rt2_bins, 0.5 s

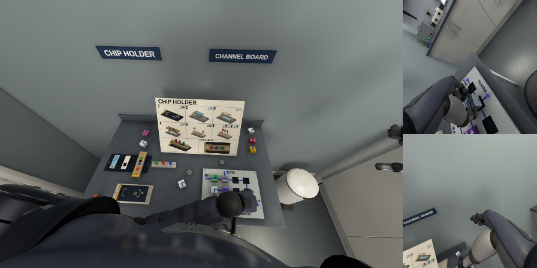R 377 -392 411, 51 72 -47, 86 -47 22, 96, tips 15 -12 123, 21 106 124, 4 106 125, -13 107 122, -28 104 102. L 257 -122 46, 25 16 -95, -17 98 12, 13, tips 15 -28 124, 15 -67 125, 7 -45 63, -10 -43 56, -22 -42 51. Base. Head 12 54. Camera 121 16 698, 57 12 -81, 21 -98 0

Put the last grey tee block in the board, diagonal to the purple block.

0 128 128 128 128 128 128 0 128 128 128 128 128 128 128 128 128 128 128 128 128 128 128 129 129 125 128 128 123 254 128 128 128 128 128 128 128 128 128 128 128 128 128 128 128 128 128 128 128 128
